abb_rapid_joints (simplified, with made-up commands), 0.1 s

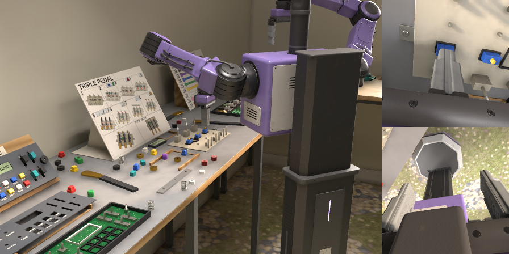R joints 141 44 86 110 87 135 -158, 334 -131 386, 0 0 -100, 0 -100 0, 94. L joints 116 39 53 113 -56 -77 127, 453 146 49, 0 1 -100, -65 76 0, 0. Torso joints 687. Base. Camera -1207 917 597, 88 -37 -30, -39 -92 0
T_ROB_R: MoveAbsJ [141.4,43.5,86.2,109.6,86.7,134.6,-158.4], v10, fine, tool0;
T_ROB_R: g_MoveTo 94.0;
T_ROB_L: MoveAbsJ [116.3,38.6,53.4,112.6,-56.1,-77.1,127.3], v10, fine, tool0;
T_ROB_L: g_MoveTo 0.0;
Set_torso [686.8];
Set_base [0.0,0.0,0.0];

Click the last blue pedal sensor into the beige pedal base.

T_ROB_L: MoveAbsJ [115.8,38.5,53.1,112.4,-56.7,-76.5,127.2], v20, fine, tool0;
